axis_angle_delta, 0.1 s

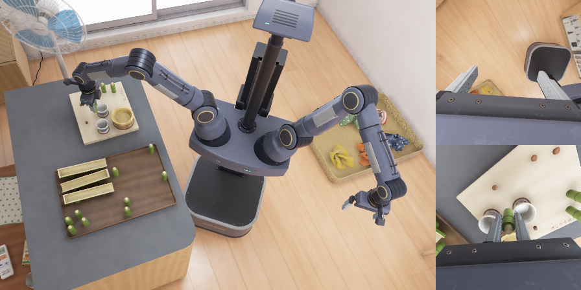R 120 -690 125, 0 0 -100, -98 -19 0, 21. L 306 497 275, 0 0 -100, 0 -100 0, 110. Camera 938 -37 1509, -51 -4 -86, -27 95 12

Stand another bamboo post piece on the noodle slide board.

right position: -2.1 -4.9 -0.2; rotation: -0.42 -0.12 -0.90 0.8; gripper: 0.0
left position: 0.0 0.0 0.0; rotation: 0.36 -0.03 0.93 0.1
